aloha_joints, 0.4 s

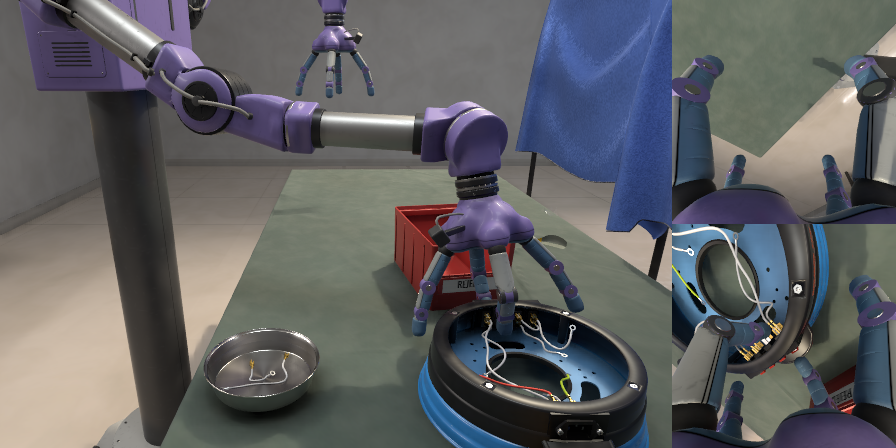R joints 50 7 38 20 -90 -73, 792 -399 803, 20 -21 -96, -7 97 -23, 55, tips 0 -38 178, 115 0 177, 0 36 177, -116 0 177. L joints -11 129 122 -81 71 -81, 444 406 1091, 0 0 -100, 0 -100 0, 195, tips 0 110 179, 110 0 179, 0 -110 179, -110 0 179. Camera 632 -1030 1152, -12 94 -32, 99 13 0
[-0.200, 2.256, 2.128, -1.405, 1.235, -1.421, 1.00, 0.000, 0.110, 0.179, 0.110, 0.000, 0.179, 0.000, -0.110, 0.179, -0.110, 0.000, 0.179, 0.871, 0.121, 0.666, 0.349, -1.576, -1.269, 0.28, 0.000, -0.038, 0.178, 0.115, 0.000, 0.177, 0.000, 0.036, 0.177, -0.116, 0.000, 0.177]

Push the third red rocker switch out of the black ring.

[-0.202, 2.259, 2.127, -1.402, 1.233, -1.422, 1.00, 0.000, 0.110, 0.179, 0.110, 0.000, 0.179, 0.000, -0.110, 0.179, -0.110, 0.000, 0.179, 0.868, 0.113, 0.660, 0.324, -1.564, -1.264, 0.08, 0.000, -0.017, 0.169, 0.113, 0.000, 0.178, 0.000, 0.008, 0.164, -0.113, 0.000, 0.178]
